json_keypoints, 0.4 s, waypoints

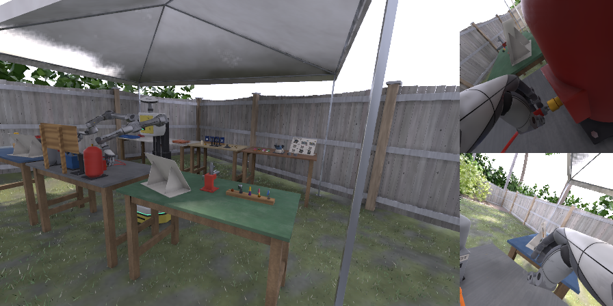R 545 -683 232, 35 -32 -88, 27 -86 43, 28, tips 15 29 134, 25 73 135, 7 73 135, -11 44 71. L 689 109 81, 6 0 -100, 1 -100 0, 12, tips 16 -35 134, 26 -63 135, 6 -63 134, -11 -47 60. Base. Camera 1855 1883 586, -90 -40 -19, -41 91 4
{"right": {"points": [503.0, -643.7, 337.3, 538.6, -662.0, 221.7, 551.4, -703.2, 242.0], "thumb": [15.0, 28.8, 133.5], "index": [25.4, 72.6, 135.0], "middle": [7.0, 72.8, 135.0], "ring": [-10.6, 43.7, 71.2]}, "left": {"points": [682.4, 108.9, 201.2, 689.6, 93.1, 81.4, 689.2, 125.2, 81.5], "thumb": [16.0, -34.8, 134.2], "index": [26.0, -63.2, 135.4], "middle": [5.7, -63.1, 134.2], "ring": [-10.6, -46.8, 60.2]}, "base": [0.0, 0.0, 0.000]}

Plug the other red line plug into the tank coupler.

{"right": {"points": [503.4, -643.7, 337.1, 538.8, -661.9, 221.4, 551.7, -703.4, 241.9], "thumb": [15.4, 29.0, 133.3], "middle": [7.0, 72.7, 135.0], "ring": [-10.6, 43.7, 71.3]}, "left": {"points": [689.4, 109.8, 202.2, 696.7, 100.0, 82.4, 696.6, 120.0, 82.4], "thumb": [17.0, -62.9, 123.1], "index": [23.6, -51.2, 130.8], "middle": [5.9, -52.0, 129.2], "ring": [-10.6, -46.1, 60.6]}, "base": [0.2, 0.0, 0.000]}
